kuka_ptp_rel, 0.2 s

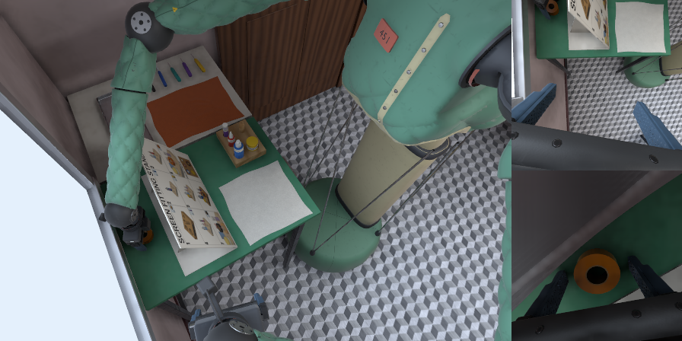R joints 78 21 -124 68 94 -50 73, 865 -147 816, 0 0 -100, -41 -91 0, 86. L joints 47 50 -44 109 88 -94 -56, 713 247 1180, -10 -39 -91, -97 26 0, 110. Torso joints 924. Base. Camera 701 337 1880, -24 -42 -87, -87 49 0

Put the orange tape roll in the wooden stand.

R: PTP_REL {A1 -0.05, A2 -0.01, A3 0.00, A4 -0.04, A5 0.06, A6 -0.07, A7 -0.08}
R: GRIP(45.6)
